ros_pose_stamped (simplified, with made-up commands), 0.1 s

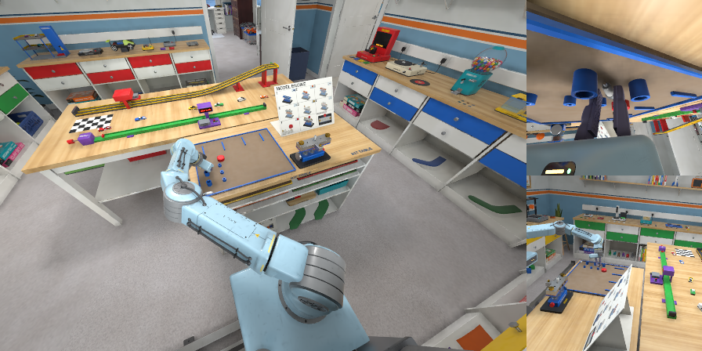R 727 206 28, 25 -35 -91, 81 59 -1, 18. Base. Camera 14 157 695, 62 -24 -75, -35 -93 0
pose: {position: {x: 0.7272, y: 0.2056, z: 0.0282}, orientation: {x: 0.442, y: 0.870, z: -0.102, w: 0.193}}
gripper: {position: 0.0178}
base: {forward: 0.0000, left: 0.0000, turn_left: 0.000}

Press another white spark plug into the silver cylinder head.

pose: {position: {x: 0.7264, y: 0.2047, z: 0.0230}, orientation: {x: 0.443, y: 0.870, z: -0.102, w: 0.193}}
base: {forward: 0.0000, left: -0.0001, turn_left: 0.000}
